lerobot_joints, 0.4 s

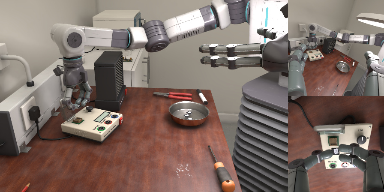R joints 75 37 -36 51 -131 102 -28, 718 -413 97, 0 0 -100, -89 -46 0, 11, tips 0 -15 129, 12 13 130, -12 13 131. L joints 58 25 -13 100 119 -84 59, 588 69 384, -19 -98 -7, -97 17 20, 126, tips 0 75 145, 12 -74 147, -12 -74 147. Torso joints 181. Camera 1053 354 508, -57 -71 -42, -78 63 -1
{"right_j1.pos": 75.0, "right_j2.pos": 36.6, "right_j3.pos": -35.8, "right_j4.pos": 50.5, "right_j5.pos": -131.1, "right_j6.pos": 101.6, "right_j7.pos": -28.4, "right_grip.pos": 9, "right_thumb_x.pos": 0.0, "right_thumb_y.pos": -15.3, "right_thumb_z.pos": 129.2, "right_index_x.pos": 11.5, "right_index_y.pos": 12.9, "right_index_z.pos": 130.4, "right_middle_x.pos": -11.5, "right_middle_y.pos": 12.8, "right_middle_z.pos": 130.6, "left_j1.pos": 57.6, "left_j2.pos": 25.3, "left_j3.pos": -13.1, "left_j4.pos": 100.4, "left_j5.pos": 119.1, "left_j6.pos": -84.0, "left_j7.pos": 59.3, "left_grip.pos": 100, "left_thumb_x.pos": 0.0, "left_thumb_y.pos": 75.2, "left_thumb_z.pos": 145.4, "left_index_x.pos": 11.5, "left_index_y.pos": -74.1, "left_index_z.pos": 146.5, "left_middle_x.pos": -11.5, "left_middle_y.pos": -74.1, "left_middle_z.pos": 146.5, "t1.pos": 180.6}

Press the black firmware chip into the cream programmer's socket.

{"right_j1.pos": 74.5, "right_j2.pos": 35.5, "right_j3.pos": -36.3, "right_j4.pos": 48.0, "right_j5.pos": -131.5, "right_j6.pos": 99.2, "right_j7.pos": -29.1, "right_grip.pos": 0, "right_thumb_x.pos": 0.0, "right_thumb_y.pos": -11.4, "right_thumb_z.pos": 127.1, "right_index_x.pos": 11.5, "right_index_y.pos": 9.1, "right_index_z.pos": 128.3, "right_middle_x.pos": -11.5, "right_middle_y.pos": 7.8, "right_middle_z.pos": 127.6, "left_j1.pos": 57.7, "left_j2.pos": 25.3, "left_j3.pos": -13.1, "left_j4.pos": 100.4, "left_j5.pos": 119.1, "left_j6.pos": -84.0, "left_j7.pos": 59.3, "left_grip.pos": 100, "left_thumb_x.pos": 0.0, "left_thumb_y.pos": 75.2, "left_thumb_z.pos": 145.4, "left_index_x.pos": 11.5, "left_index_y.pos": -74.1, "left_index_z.pos": 146.5, "left_middle_x.pos": -11.5, "left_middle_y.pos": -74.1, "left_middle_z.pos": 146.5, "t1.pos": 180.6}
